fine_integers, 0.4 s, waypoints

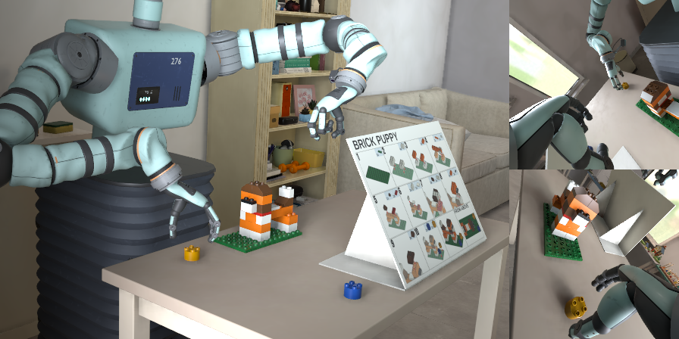R 347 -129 51, 0 -1 -100, 80 60 0, 64, tips 13 1 105, 18 78 106, 4 77 106. L 498 101 242, 0 0 -100, 9 100 0, 28, tips 13 -12 91, 13 -67 92, 5 -37 62. Base. Camera 1218 -1028 467, -61 76 -22, 77 63 5
34673,-12895,5095,14030,28037,-114,6429,1257,78,10479,1757,7808,10580,393,7725,10567,49810,10125,24151,-1405,-31379,-62,2765,1262,-1160,9093,1306,-6691,9186,506,-3679,6191,0,0,0

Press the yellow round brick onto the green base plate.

34688,-12848,1962,14033,28034,-98,3251,1259,1730,10475,1756,6133,10575,296,5777,10570,49797,10104,24157,-1405,-31377,-54,2770,1262,-1233,9097,1307,-6705,9190,507,-3698,6185,2,17,4
